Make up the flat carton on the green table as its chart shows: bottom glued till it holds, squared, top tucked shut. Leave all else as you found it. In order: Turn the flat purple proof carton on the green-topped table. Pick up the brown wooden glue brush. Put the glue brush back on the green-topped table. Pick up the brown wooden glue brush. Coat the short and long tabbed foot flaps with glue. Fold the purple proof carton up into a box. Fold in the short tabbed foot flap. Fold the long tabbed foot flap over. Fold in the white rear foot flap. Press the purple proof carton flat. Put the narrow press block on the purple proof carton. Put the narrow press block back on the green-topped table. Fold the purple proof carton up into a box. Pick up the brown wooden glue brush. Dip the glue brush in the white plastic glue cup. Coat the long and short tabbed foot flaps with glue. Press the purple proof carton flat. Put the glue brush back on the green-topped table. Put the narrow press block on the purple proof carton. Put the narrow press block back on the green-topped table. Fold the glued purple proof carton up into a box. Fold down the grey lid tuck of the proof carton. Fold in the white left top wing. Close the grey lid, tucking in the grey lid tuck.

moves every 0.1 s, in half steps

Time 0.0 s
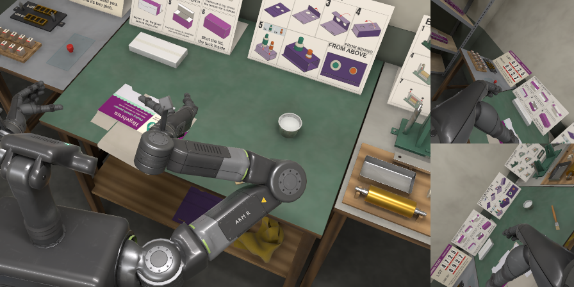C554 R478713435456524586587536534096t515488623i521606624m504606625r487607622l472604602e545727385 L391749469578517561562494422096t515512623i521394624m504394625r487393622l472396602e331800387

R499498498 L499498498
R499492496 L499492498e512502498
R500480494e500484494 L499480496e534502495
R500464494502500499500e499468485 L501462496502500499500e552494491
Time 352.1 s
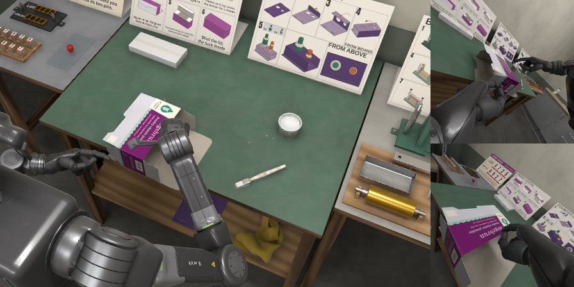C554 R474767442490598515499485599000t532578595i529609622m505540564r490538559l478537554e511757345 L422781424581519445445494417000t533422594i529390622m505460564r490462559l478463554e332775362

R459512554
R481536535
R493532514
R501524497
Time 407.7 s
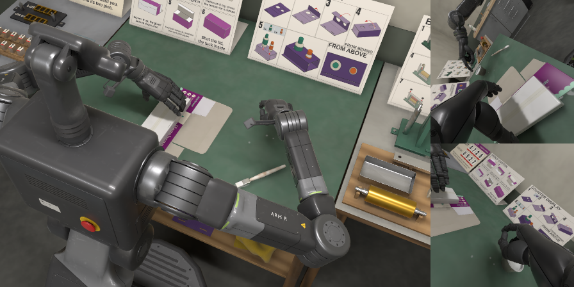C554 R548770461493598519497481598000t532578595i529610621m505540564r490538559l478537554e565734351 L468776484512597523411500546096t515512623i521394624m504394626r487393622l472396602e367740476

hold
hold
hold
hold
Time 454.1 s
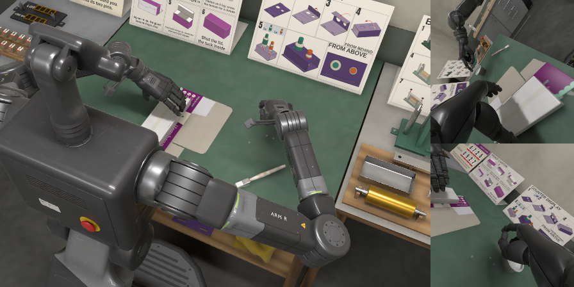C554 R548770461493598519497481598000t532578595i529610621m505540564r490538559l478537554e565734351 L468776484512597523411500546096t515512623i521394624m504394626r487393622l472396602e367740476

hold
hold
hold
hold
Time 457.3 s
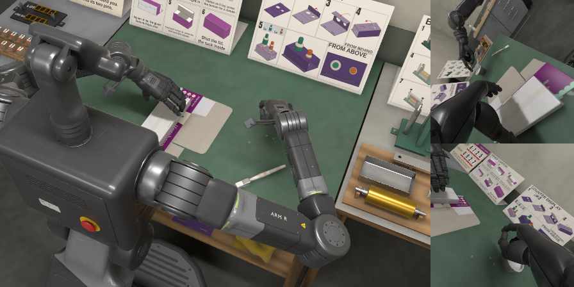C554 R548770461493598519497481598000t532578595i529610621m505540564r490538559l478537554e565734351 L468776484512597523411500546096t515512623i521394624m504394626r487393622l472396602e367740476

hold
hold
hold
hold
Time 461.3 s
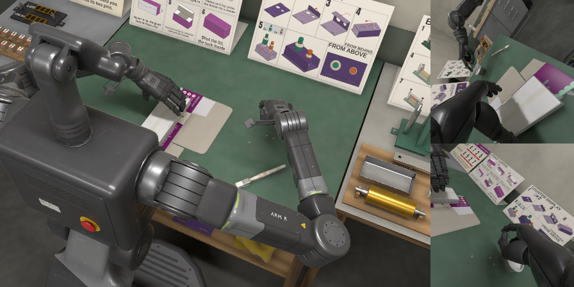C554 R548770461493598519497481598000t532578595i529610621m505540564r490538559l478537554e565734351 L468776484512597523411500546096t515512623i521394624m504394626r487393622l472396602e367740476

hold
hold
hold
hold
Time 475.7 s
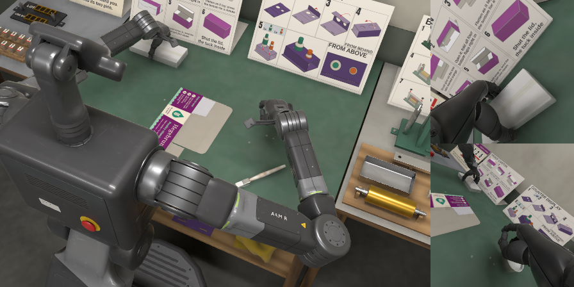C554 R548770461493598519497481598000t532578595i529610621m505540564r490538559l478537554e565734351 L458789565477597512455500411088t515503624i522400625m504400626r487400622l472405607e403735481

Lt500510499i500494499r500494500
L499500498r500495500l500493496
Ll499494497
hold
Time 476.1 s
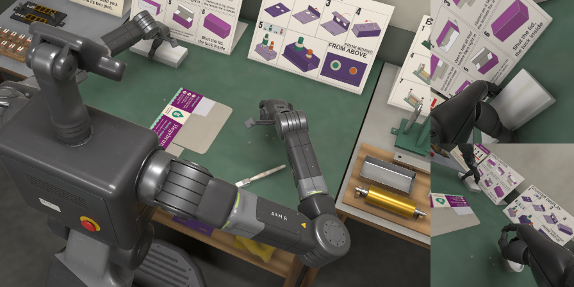C554 R548770461493598519497481598000t532578595i529610621m505540564r490538559l478537554e565734351 L459789565477597512455500411096t515512623i522395624m504394626r487394622l472398604e403736481

L497498499i499499500
hold
hold
hold
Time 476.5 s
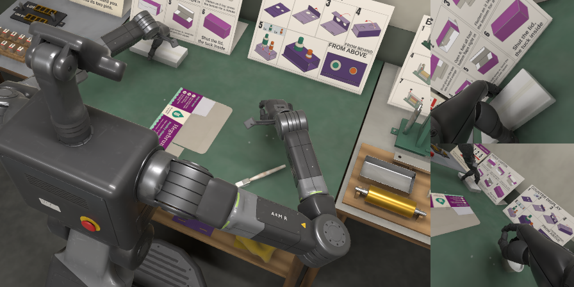C554 R548770461493598519497481598000t532578595i529610621m505540564r490538559l478537554e565734351 L459789565477597512455500411096t515512623i521396625m504394626r487394622l472395602e403736481

hold
hold
hold
hold
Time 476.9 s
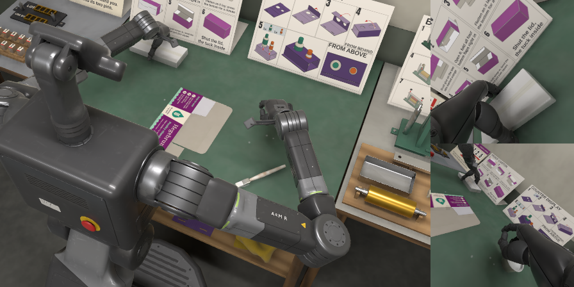C554 R548770461493598519497481598000t532578595i529610621m505540564r490538559l478537554e565734351 L459789565477597512455500411096t515512623i521396625m504394626r487394622l472395602e403736481

hold
hold
hold
hold
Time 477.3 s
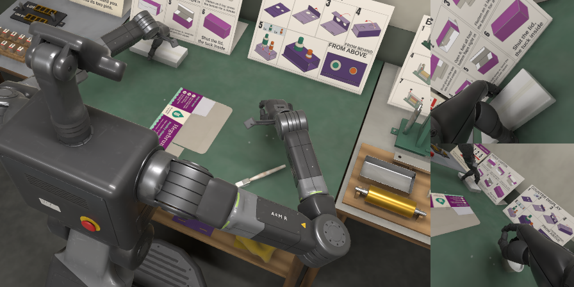C554 R548770461493598519497481598000t532578595i529610621m505540564r490538559l478537554e565734351 L459789565477597512455500411096t515512623i521396625m504394626r487394622l472395602e403736481

L495482498
L495466498
L496452500
L496450497
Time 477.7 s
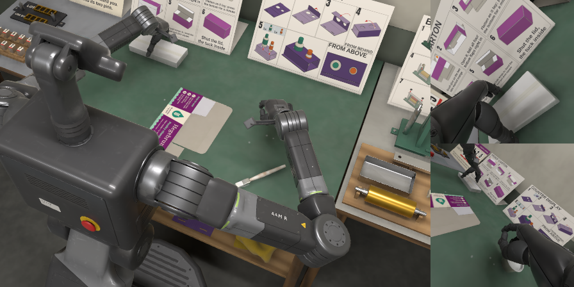C554 R548770461493598519497481598000t532578595i529610621m505540564r490538559l478537554e565734351 L458783565477597512455500411096t515512623i521396625m504394626r487394622l472395602e402735482

L495446489
L488442475
L475444452
L463450431
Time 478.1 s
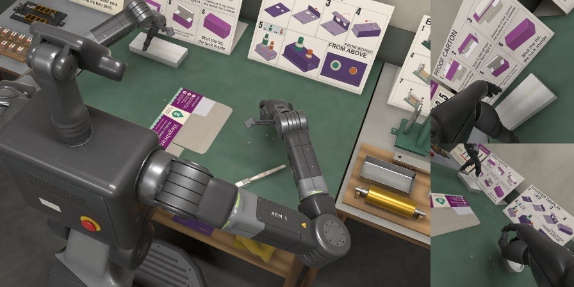C554 R548770461493598519497481598000t532578595i529610621m505540564r490538559l478537554e565734351 L456773559477597512454501411096t515512623i521396625m504394626r487394622l472395602e396734483

L456454417
L456454412e422510490
L458454411
L461458417
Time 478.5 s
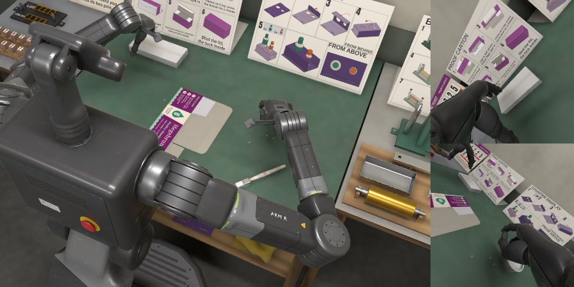C554 R548770461493598519497481598000t532578595i529610621m505540564r490538559l478537554e565734351 L448764543478597513454501411096t515512623i521396625m504394626r487394622l472395602e380737481

L471472443
hold
hold
L500498500
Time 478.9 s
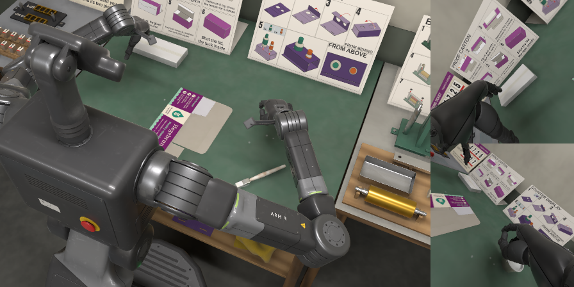C554 R548770461493598519497481598000t532578595i529610621m505540564r490538559l478537554e565734351 L445762538477597512454500411096t515512623i521396625m504394626r487394622l472395602e375737480

hold
Lt505497501i501496499m500499500
Lt534476502i502486494m500491499r500497499
Lt557446489i503476487m500481495r499487495l498496498
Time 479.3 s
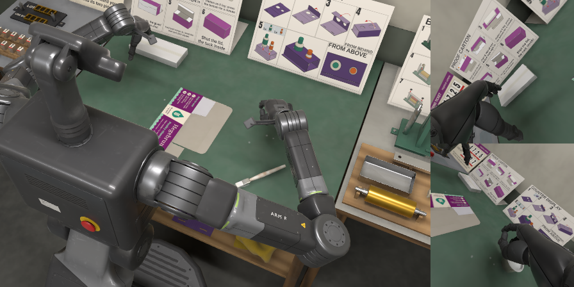C554 R548770461493598519497481598000t532578595i529610621m505540564r490538559l478537554e565734351 L445762538477597512454500411096t537499625i522386621m504388625r487392621l472395602e376737480

Lt552420468i504471480m500468487r497475488l494490493
Lt514413454i504475479m500465480r497473484l490484485
Lt486437463i503485485m501479487r497477482l491486486
Li502494493m501490491
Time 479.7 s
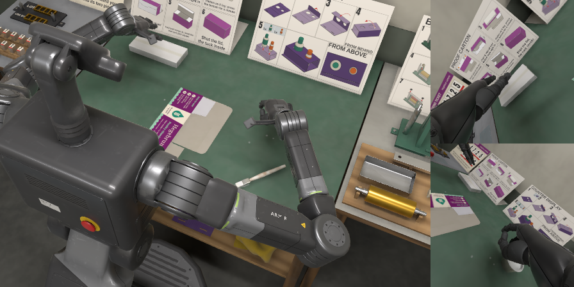C554 R548770461493598519497481598000t532578595i529610621m505540564r490538559l478537554e565734351 L445762538477597512454500411034t567404579i526359600m504352607r483360602l462381590e376737480

Lt489491497i501500499m500498498
Lt496503506i501504504m500519512r500507507l499498497
Lt491511513i502515512m500575517r502550523l502521513
Lt482516515i502523515m501604479r506595501l511564509
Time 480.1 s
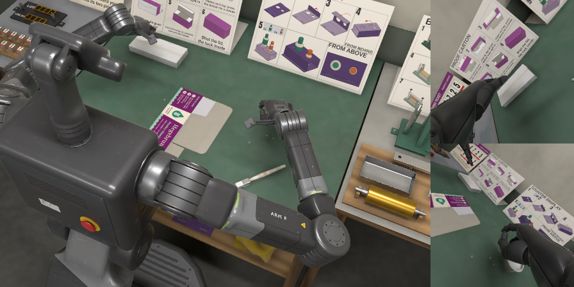C554 R548770461493598519497481598000t532578595i529610621m505540564r490538559l478537554e565734351 L445762538477597512454500411006t557408587i528372612m504403625r484390619l463393599e376737480

Lt475515510i502518511m501580444r507591452l516580477
Lt479508504i501510505m501533446r504552442l512554452
Lt486506500i500505502r501510464l507517458
Lt493506497m500499493l503500482
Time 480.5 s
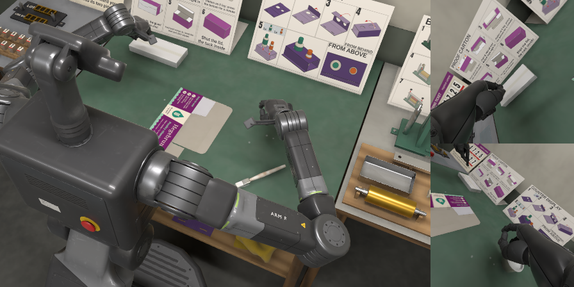C554 R548770461493598519497481598000t532578595i529610621m505540564r490538559l478537554e565734351 L445762538477597512454500411000t533418597i528392623m506460566r490464564l478463557e376737480

Lt500506496i501499499m500499497r500499494l501499495
Lt499501499i501497498m500500498r500499495 B497500500
Lt500502500r500499497l500500499 B487502500
Lt500501500 B472504500
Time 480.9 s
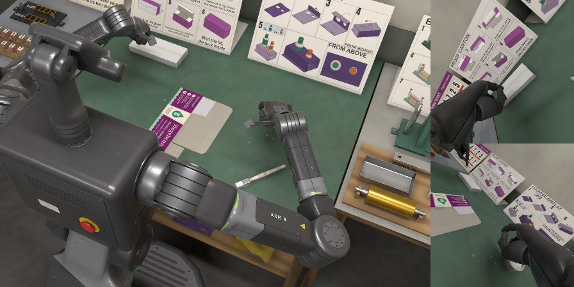C554 R547771459492598518497482598000t532578595i529610621m505540564r490538559l478537554e564734350 L444763536477597511454499411000t533421595i528394624m506460564r490462559l478462555e375737478

Lt500501499 B457506500
B447508500
Lr500500499 B440509500
B439509500
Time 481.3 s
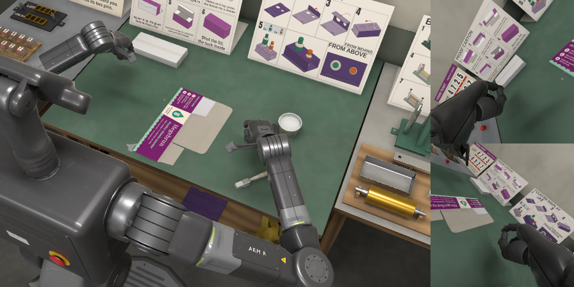C554 R534770439493598519497481598000t532578595i529610621m505540564r490538559l478537554e553734332 L431762516477597512455500411000t533422594i528394624m506460564r490462559l478463554e363737461

B441508501
B449507501
B460506500
B474504500
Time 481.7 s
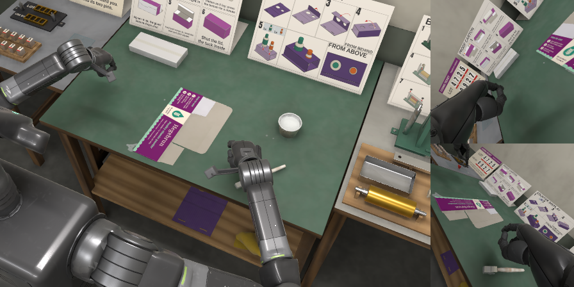C554 R522769422493598519497481598000t532578595i529610621m505540564r490538559l478537554e541734315 L420761499477597512455501411000t533422594i528394624m506460564r490462558l478463554e352737443

B488502500
hold
hold
hold
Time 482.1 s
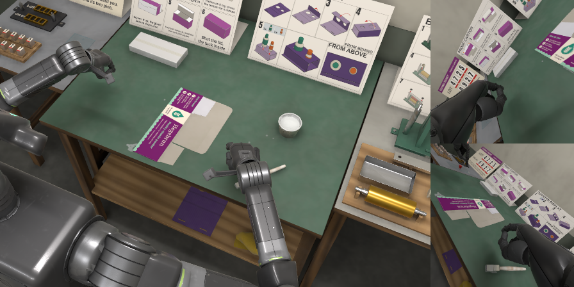C554 R522770422493598518497481598000t532578595i529610621m505540564r490538559l478537554e539734313 L420762499477597512455500411000t533422594i528394624m506460564r490462558l478463554e350737441

hold
hold
hold
hold
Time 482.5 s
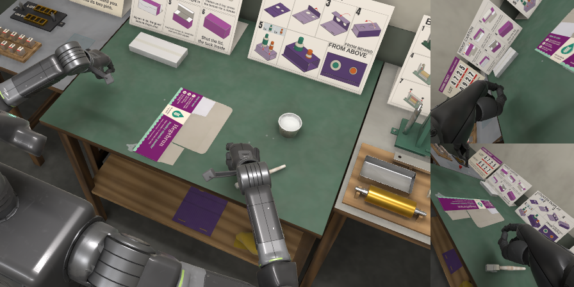C554 R522770422493598519497481598000t532578595i529610621m505540564r490538559l478537554e539734312 L419762498477597512455500411000t533422594i528394624m506460564r490462558l478463554e350737441

hold
hold
hold
R480502532 L491502480496504486500
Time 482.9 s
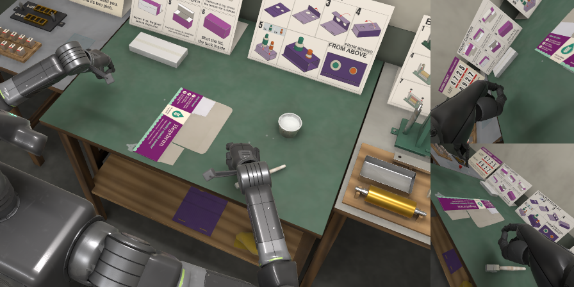C554 R522770422493598519497481598000t532578595i529610621m505540564r490538559l478537554e539734312 L419762498477597512455500411000t533422594i528394624m506460564r490462558l478463554e350737441

R460506565 L482508462492510473500
R445508590 L474512448490512465500
R446506592 L474514448489512463500
R448508591501498497500 L476512449489512463500
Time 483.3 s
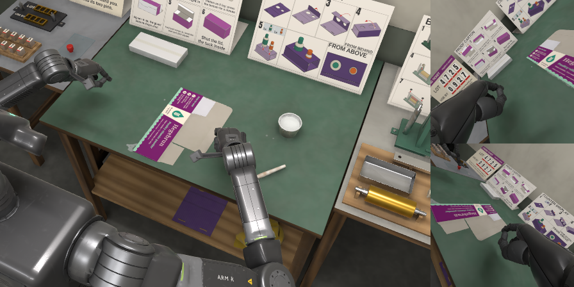C554 R513772438493598518497482598000t532578595i529610621m505540564r490538559l478537554e534743328 L416765489500600506448505414000t533422594i528394624m506460564r490462558l478463554e337741434

R449508590 L478514448487514464500
R449508590 L482512447488514466500
R450510587 L482514447488514466500
R451522580 L483514449490512465500
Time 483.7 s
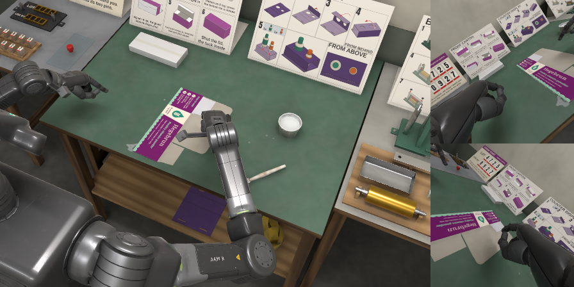C554 R504774456493598518496482598000t532578595i529610621m505540564r490538559l478537554e527748347 L414767479523597498443512419000t533422594i528394624m506460564r490462558l478463554e323742425

R458540571 L483516449489512463500
R471566547 L483516446489512463500
R488580521 L486516447488514464500
R498562501 L488516446488514466500
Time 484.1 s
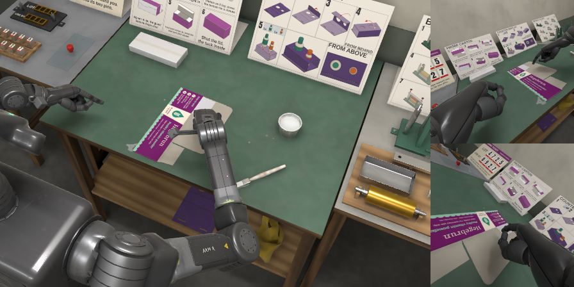C554 R498787464493598518496482598000t532578595i529610621m505540564r490538559l478537554e519752355 L411770469545589488440520423000t533422594i528394624m506460564r490462558l478463554e311741414

R503528496 L489516448488512466500
L488518446490512465500
L489518452490512465500
R501498497500498500500 L494510468493508477500
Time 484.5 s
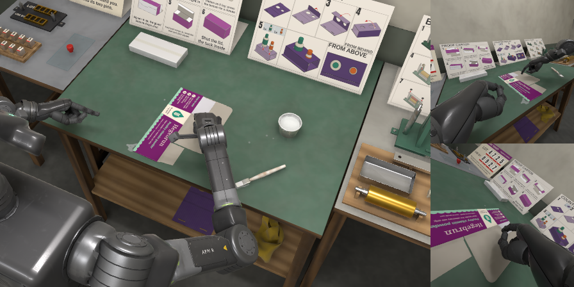C554 R498789464493598519496481598000t532578595i529610621m505540564r490538559l478537554e518753355 L410773459562576479439529426000t533422594i528394624m506460564r490462558l478463554e304738406

Le495502489
L503498496499500498500
R504500498
hold
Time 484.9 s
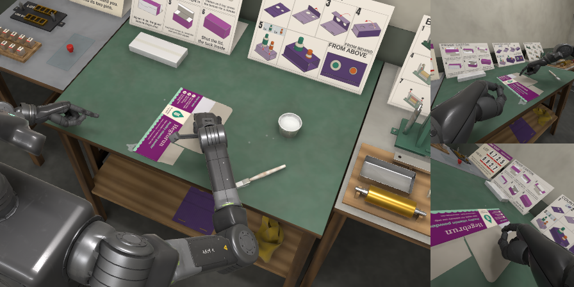C554 R499789464493598518495481598000t532578595i529610621m505540564r490538559l478537554e518753355 L410774459564574478440529426000t533422594i528394624m506460564r490462558l478463554e303738405

R501508497 L499506478498500492500
R498524496 L498522444494498478500
R498534496 L495536414491494467500
R500532496 L494540403490492460500
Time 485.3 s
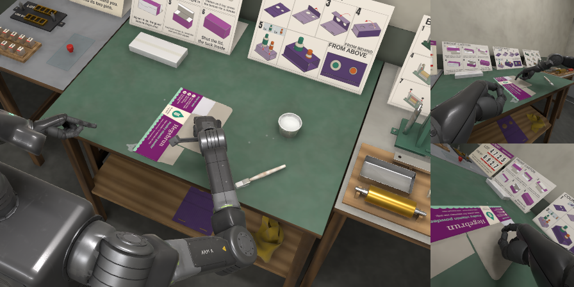C554 R498793464493598518495481598000t532578595i529610621m505540564r490538559l478537554e517754354 L409778448574563477446535423000t533422594i528394624m506460564r490462558l478463554e302744395

R502524495 L494538401490492460500
R503518492 L496538402490492460500
R502512490 L499538403490492460500
R504510489 L502538404490494460500
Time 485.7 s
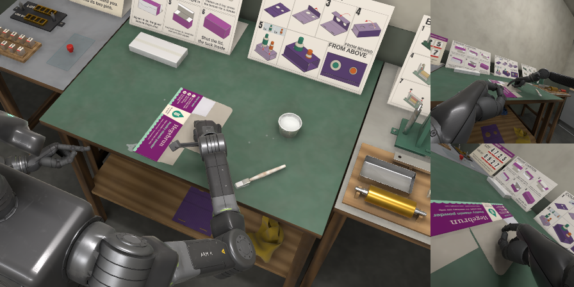C554 R499797462493598519495481598000t532578595i529612621m505540564r490538559l478537554e516755353 L409784430589540478461542418000t533422594i528394624m506460564r490462558l478463554e313760363

R500510480 L501538402491494458500
R491508467i500497501 L502536404492494460500e579516390
R482506453i500496502 L509540405490494460500e575508410
R480506448i500494502 L519548405489496463500e573506430
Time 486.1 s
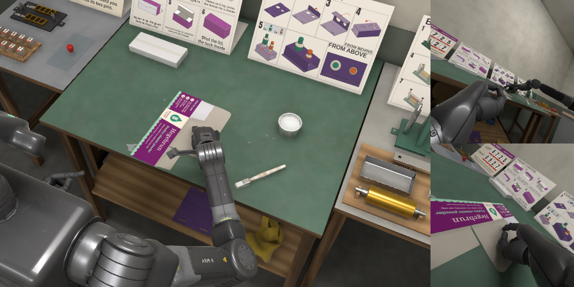C554 R497797456493598520495480598000t532578595i529615620m505540564r490538559l478537554e517757348 L410791411597514481477545414000t533422594i528394624m506460564r490462558l478463554e328764340

R480504448 L537560414493496470500e577512453
R480506448i499493502 L555572428495498480500
R480506448i499492503 L568576446
R478506448 L574580456
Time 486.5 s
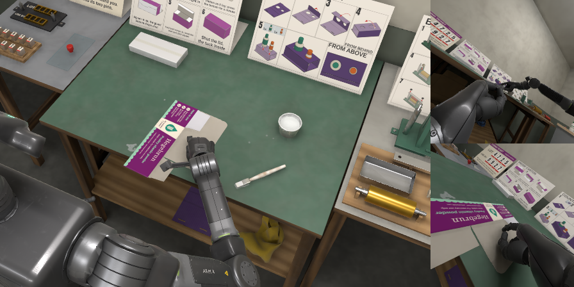C554 R493797446493598520495479598000t532578595i529612620m505540564r490538559l478537554e518759339 L420804398599501483485545412000t533422594i528394624m506460564r490462558l478463554e343767334

R478506448 L561564469
R477506447i500492503 L534536484
R477506447 L510510498
R477506447i500491503
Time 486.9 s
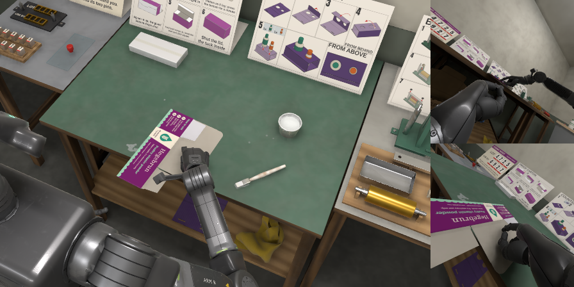C554 R489797437493598520495479598000t532578595i528612621m505540564r490538559l478537554e519760330 L426810395598501483484545412000t533422594i528394624m506460564r490462558l478463554e351770335

R477506447i500491503
R478506448
R482508457i500491503
R491508476
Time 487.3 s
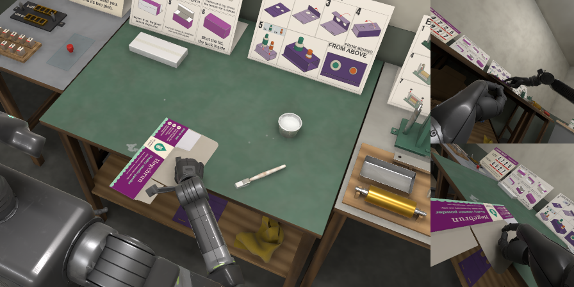C554 R485797428493598520495479598000t532578595i529611621m505540564r490538559l478537554e518761322 L426810395598501482484545412000t533422594i528394624m506460564r490462558l478463554e351770335

hold
R499506498496500500500
hold
hold
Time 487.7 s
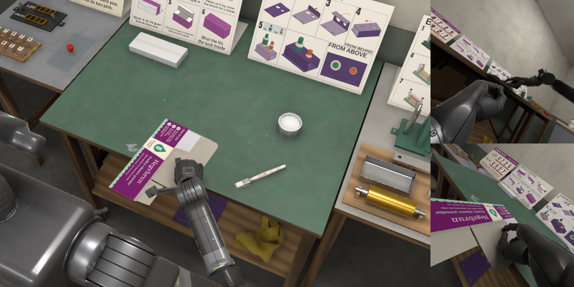C554 R485797427493598520495479598000t532578595i529610621m505540564r490538559l478537554e518761321 L426810395598502482484545412000t533422594i528394624m506460564r490462558l478463554e351770335

Ri500491503
L499500503
L500500504
hold
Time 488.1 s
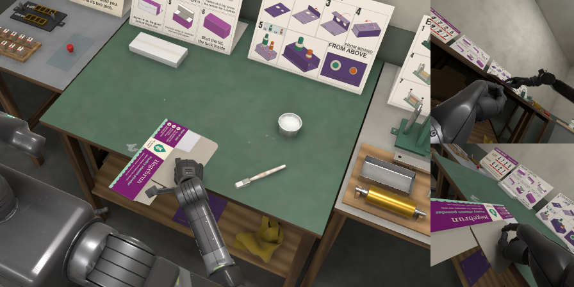C554 R485797427493598520495479598000t532578595i529610621m505540564r490538559l478537554e518761321 L426810395598502482484545412000t533422594i528394624m506460564r490462558l478463554e351770336

L502500504
hold
Ri499490504
hold
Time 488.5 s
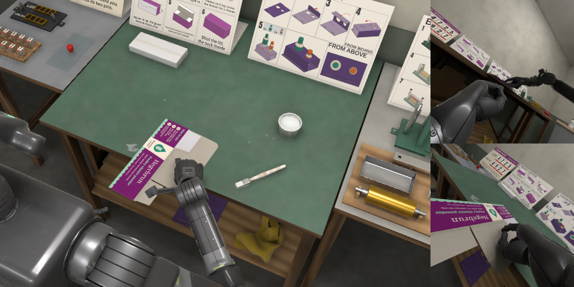C554 R485797427493598520495479598000t532578595i529610622m505540564r490538559l478537554e518761321 L426810395598502482484545412000t533422594i528394624m506460564r490462558l478463554e351771336

L512500507500502500500
Ri499492503 L543498526500506500500
L568496541499510498500
L569494543e525524548
